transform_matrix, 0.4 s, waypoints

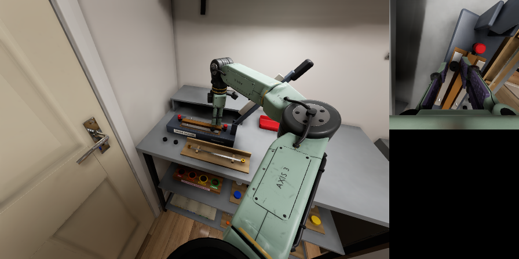R 823 40 92, 0 0 -100, -97 -23 0, 29. Base. Head 13 40. Camera 239 18 507, 75 17 -64, 22 -98 0
matrix: 0.232 -0.973 0.002 0.823 -0.973 -0.232 -0.003 0.040 0.003 -0.001 -1.000 0.092; gripper: 0.029
base: 0.000 0.000 0.000
head: 0.218 0.697

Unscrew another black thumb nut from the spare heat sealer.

matrix: 0.233 -0.972 0.002 0.823 -0.972 -0.233 -0.003 0.040 0.003 -0.002 -1.000 0.092; gripper: 0.013
